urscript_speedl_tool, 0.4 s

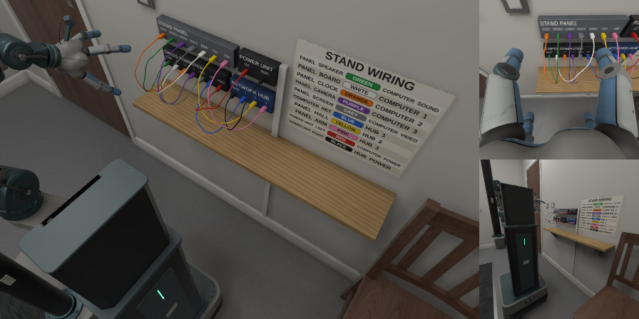R -404 592 819, 48 59 65, 33 57 -75, 160, tips 0 -93 158, 94 0 157, 0 94 158, -94 0 157. Base. Camera 1693, 0 80 61, 100 0 0

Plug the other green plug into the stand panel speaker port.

halt
